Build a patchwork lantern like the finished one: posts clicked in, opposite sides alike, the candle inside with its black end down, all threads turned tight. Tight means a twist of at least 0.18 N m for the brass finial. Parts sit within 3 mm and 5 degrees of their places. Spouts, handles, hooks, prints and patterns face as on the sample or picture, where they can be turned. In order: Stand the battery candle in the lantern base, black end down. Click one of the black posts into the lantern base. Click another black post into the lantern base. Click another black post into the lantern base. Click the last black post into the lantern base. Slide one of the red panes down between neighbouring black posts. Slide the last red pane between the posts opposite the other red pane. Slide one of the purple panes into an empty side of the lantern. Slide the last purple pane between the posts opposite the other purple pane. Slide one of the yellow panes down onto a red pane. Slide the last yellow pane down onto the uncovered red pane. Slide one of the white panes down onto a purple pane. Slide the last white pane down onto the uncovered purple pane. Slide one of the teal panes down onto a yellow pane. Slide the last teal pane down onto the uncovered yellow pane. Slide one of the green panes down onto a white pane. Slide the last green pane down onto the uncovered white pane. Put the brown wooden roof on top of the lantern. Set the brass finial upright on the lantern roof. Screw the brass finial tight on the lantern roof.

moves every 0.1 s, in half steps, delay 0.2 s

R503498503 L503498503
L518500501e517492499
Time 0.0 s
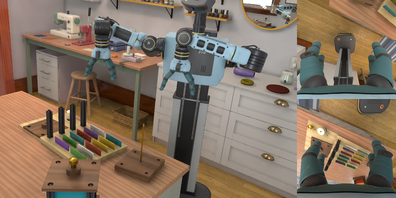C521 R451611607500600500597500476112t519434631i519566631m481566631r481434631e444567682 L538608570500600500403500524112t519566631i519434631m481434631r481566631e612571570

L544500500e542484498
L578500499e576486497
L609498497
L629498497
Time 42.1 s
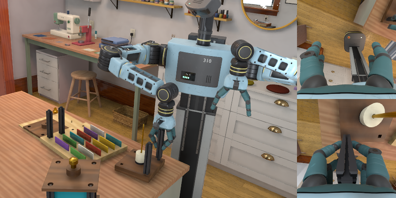C521 R524655531500600500411500545013t519486630i519515631m481505628r481495628e464583576 L584608527500600500404500529112t519566631i519434631m481434631r481566631e657575536

R499524502
R498528503
R498528503
hold
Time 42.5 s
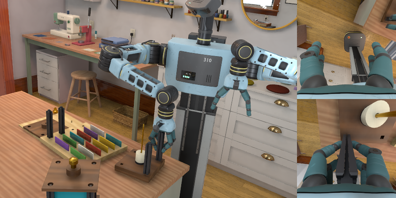C521 R524657531500600498411501545013t519487630i519515630m481505628r481495628e464583575 L585608528500600500404500529112t519566631i519434631m481434631r481566631e657575536

R496516503
R496508503
R498500503
R498494503
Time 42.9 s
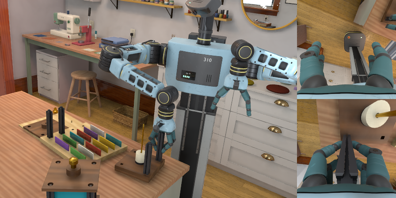C521 R524658531500600498411501545013t518487630i519516630m481505628r481495628e464583576 L585608528500600500404500529112t519566631i519434631m481434631r481566631e657575536

R498494503
hold
hold
R498494503
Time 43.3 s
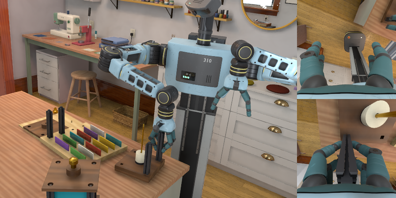C521 R524657531500600499411501545013t518486630i519516630m481505628r481495628e464583576 L584608527500600500404500529112t519566631i519434631m481434631r481566631e657575536

hold
R499492502
hold
R499494502
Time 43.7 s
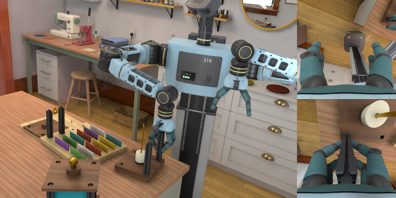C521 R524657531500600500411500545013t518486630i519516630m481505628r481495628e464583576 L585608527500600500404500529112t519566631i519434631m481434631r481566631e657575536

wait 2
R499496502t500508497i500488496m500491496r500509496
R499498502500500500500t500501500i500501500m500499500r500499500
Rt500498500i500502500m500502500r500498500
Rt500496500i500504500m500504500r500496500
Rt500492500i500507500m500512501r500489501
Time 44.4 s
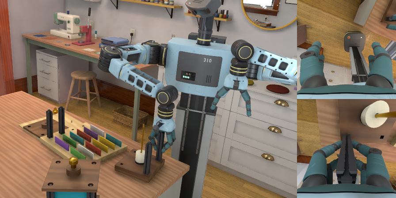C521 R524657531501600500411500545016t518485631i519517631m481506629r481493629e464583576 L585608527500600500404500529112t519566631i519434631m481434631r481566631e657575536

Rt500492500i500507500m500513501r500488501
Rt500496500i500503500m500511502r500488502
Rm500507501
R501496503m500504501
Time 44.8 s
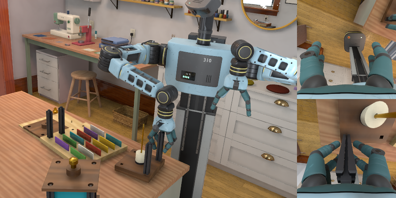C521 R524657531500600500411500545031t518477631i519524631m481518630r481482630e464583576 L584608527500600500404500529112t519566631i519434631m481434631r481566631e657575536

R501474503
R501448503r500498500
R501414503m500501500
R500392504r500499500
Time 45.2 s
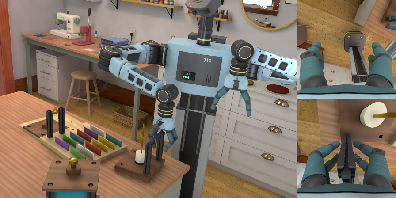C521 R524653531501600500411501545029t518477631i519523631m481522631r481478631e464581576 L584608527500600500404500529112t519566631i519434631m481434631r481566631e657575536

R500392504
R495406504
R475428511500504500500
R449448522500506500500
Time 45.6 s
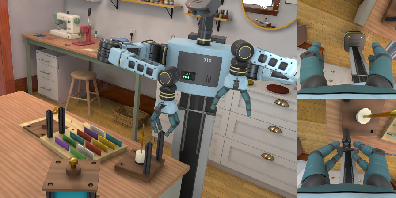C521 R524634531501600499411501545029t518477631i519523631m481522631r481477631e463574578 L585608527500600500404500529112t519566631i519434631m481434631r481566631e657575536

R419466535502508501500e447488562
R395476544502510501500e436496581
R382484551502510501500e436502593
R377490552502510501500
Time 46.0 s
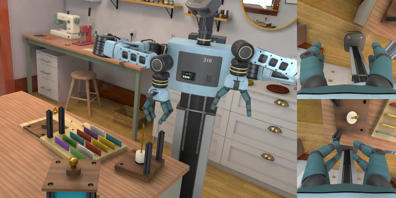C521 R514627535501600499412501548029t518477631i519523631m481522631r481477631e457572585 L585608527500600500404500529112t519566631i519434631m481434631r481566631e657575536

R378496551502510501500
R379498552502510501500
R379500551501510503500
R378502553501508503500
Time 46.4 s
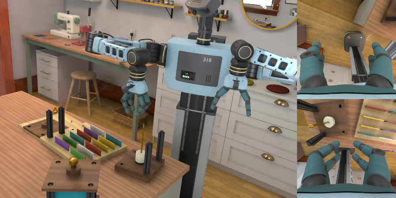C521 R489625545501600499416501554029t518477631i519523631m481522631r481477631e444574608 L584608527500600500404500529112t519566631i519434631m481434631r481566631e657575536

R377502552501508503500
R377504552501508503500
R379504551502510501500
R379506551502510501500
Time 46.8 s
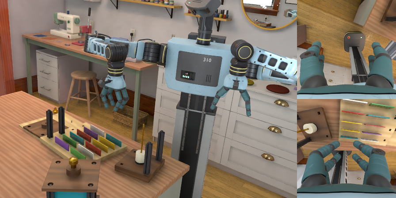C521 R470625553501600499419501558029t518477631i519523631m481522631r481477631e441578622 L584608527500600500404500529112t519566631i519434631m481434631r481566631e657575536

R379506551501510503500
R378508551501510503500
R378510551501510503500
R379512551501510503500
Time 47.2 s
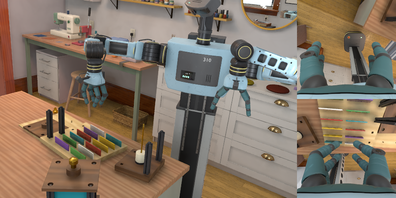C521 R445627563501600499423501564029t518477631i519523631m481522631r481477631e441583639 L584608527500600500404500529112t519566631i519434631m481434631r481566631e657575536

R382516551501510503500
R391522547501508503500
R415526537501508503500
R445526524
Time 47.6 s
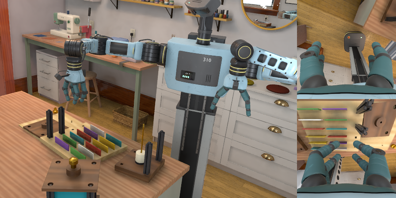C521 R426629571501600499426501568029t518477631i519523631m481522631r481477631e442585645 L584608527500600500404500529112t519566631i519434631m481434631r481566631e657575536

R473518515
R492508507
hold
hold
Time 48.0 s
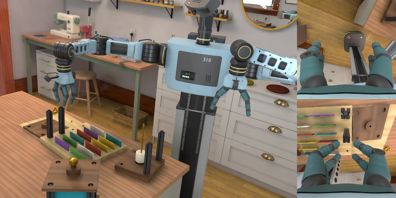C521 R416633575500600500428501570029t518477631i519523631m481522631r481477631e443585647 L584608527500600500404500529112t519566631i519434631m481434631r481566631e657575536

hold
hold
R504498500
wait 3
R504516500
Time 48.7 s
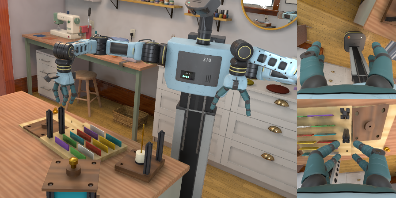C521 R416633575500600500428500570029t518477631i519523631m481522631r481477631e443585647 L584608527500600500404500529112t519566631i519434631m481434631r481566631e657575536

R504540500499502502500
R504570500
R503588502
R503596502500500500500
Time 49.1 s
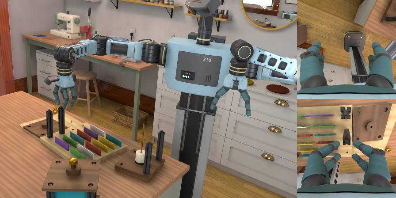C521 R417640574500600499429500570029t518477631i519523631m481522631r481477631e443586647 L584608527500600500404500529112t519566631i519434631m481434631r481566631e657575536

R501590503
R502570501
R501546503t500506500i500494500m500494500r500506500
R503524502t500511500i500488500m500489500r500511500
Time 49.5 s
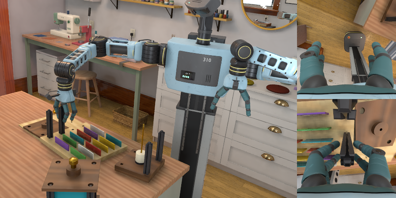C521 R417656574500600500429500570029t518477631i519523631m481522631r481477631e442586645 L584608527500600500404500529112t519566631i519434631m481434631r481566631e657575536

Rt500503500i500498500m500498500r500502500
R503502502t500506498i500490497m500490497r500510497
Rt500511495i500482492m500483492r500517492
Rt500516493i500475489m500477489r500524489
